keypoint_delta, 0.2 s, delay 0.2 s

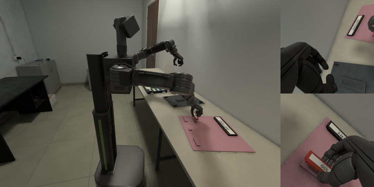R 409 523 786, 0 100 0, 100 0 -2, 17, tips 13 25 104, 19 54 105, 5 54 105, -8 34 51, -18 34 45. L 328 232 1102, 0 100 0, -89 0 46, 5, tips 15 -27 91, 15 -52 92, 5 -36 62, -8 -33 55, -17 -33 50. Base. Camera 572, 0 41 91, 100 -1 0

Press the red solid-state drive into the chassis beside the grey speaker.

R500476501515500500485500500t502518494i499490497m500491496r500501498l500501498 L500500500504500498496500502t500500500i500500500m500500500l500500500 B500500500
